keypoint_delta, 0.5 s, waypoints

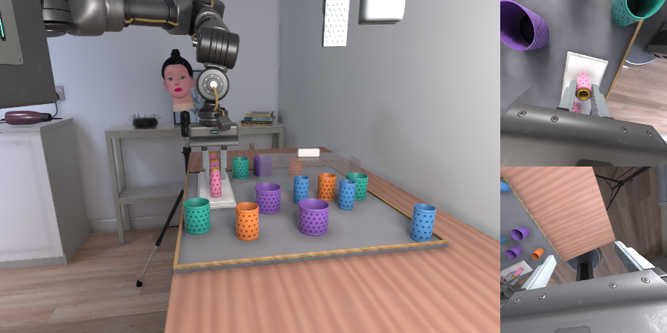R 71 -40 235, 0 100 0, -6 0 -100, 110. L -85 217 705, 0 100 0, -99 0 -16, 26. Camera 1094, 0 27 96, 100 1 0

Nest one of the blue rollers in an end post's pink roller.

R500500500 L500495500477500497524500504
